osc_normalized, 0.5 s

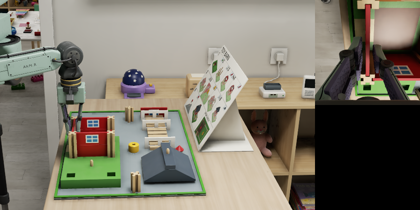R 520 -174 117, 0 1 -100, 98 21 1, 17. Base. Camera 971 -1671 815, -11 92 -37, 99 13 2

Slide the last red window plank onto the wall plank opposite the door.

[0.088, 0.172, 0.397, -0.002, -0.004, -0.174, 0.72, 0.000, 0.000, 0.000]
